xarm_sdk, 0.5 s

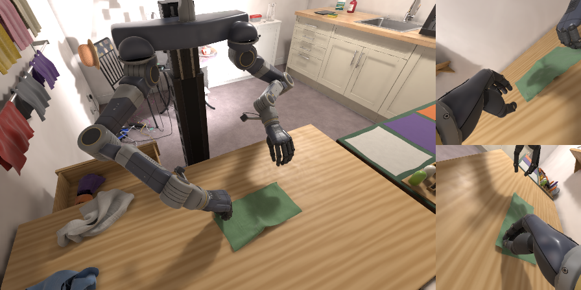R 528 -105 805, 0 3 -100, 1 100 3, 0, tips 15 44 124, 21 54 125, 4 51 125, -13 51 122, -27 53 109. L 462 170 872, 42 -7 -91, -89 14 -42, 29, tips 15 -25 125, 21 -69 126, 4 -69 125, -13 -70 122, -28 -72 109. Base. Camera 872 -241 1449, -69 28 -67, 40 92 -3
right.set_servo_cartesian([527.9, -105.5, 805.4, 178.0, 0.0, 179.2])
right.set_gripper_position(0)
right.move_thumb(14.9, 43.7, 123.8)
right.move_index(20.9, 54.2, 125.2)
right.move_middle(4.4, 50.6, 125.0)
right.move_ring(-12.9, 50.8, 121.9)
right.move_little(-27.3, 53.3, 108.8)
left.set_servo_cartesian([461.7, 169.8, 872.1, -154.9, -0.2, -99.0])
left.set_gripper_position(257)
left.move_thumb(14.9, -24.9, 124.5)
left.move_index(21.4, -69.0, 125.6)
left.move_middle(3.6, -68.8, 125.3)
left.move_ring(-12.7, -69.9, 121.9)
left.move_little(-27.8, -71.5, 109.5)
base.move(0.0, 0.0, 0.0)

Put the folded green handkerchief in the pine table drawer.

right.set_servo_cartesian([530.0, -105.4, 796.8, 178.0, 0.1, 179.2])
right.move_thumb(15.9, 54.7, 119.8)
right.move_index(20.9, 47.2, 123.2)
right.move_middle(4.4, 48.6, 124.0)
right.move_ring(-12.9, 46.8, 121.9)
right.move_little(-27.2, 49.2, 108.8)
left.set_gripper_position(254)
left.move_thumb(15.1, -25.3, 124.6)
left.move_index(21.3, -69.0, 125.6)
left.move_middle(3.6, -68.4, 125.3)
left.move_ring(-12.7, -70.0, 121.9)
left.move_little(-27.0, -71.2, 109.5)
